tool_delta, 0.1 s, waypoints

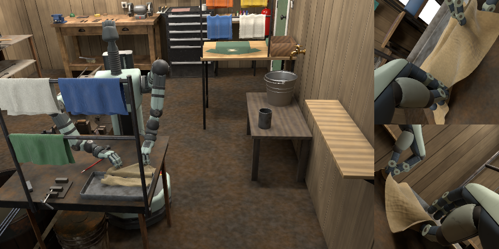R -394 959 1361, 56 71 -42, 57 -70 -43, 19, tips 13 24 104, 18 55 106, 3 56 106, -11 56 102. L -261 965 1389, -3 99 -11, 28 11 95, 0, tips 15 -40 104, 18 -46 106, 5 -36 104, -10 -38 102. Base. Camera 1724, -2 47 88, 100 4 0

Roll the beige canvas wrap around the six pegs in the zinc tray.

R500500501500500500499t500499500i500499499m500500500r500500500 L500500500499500500500t502474486i498521490m500506496r500500500 B500500500
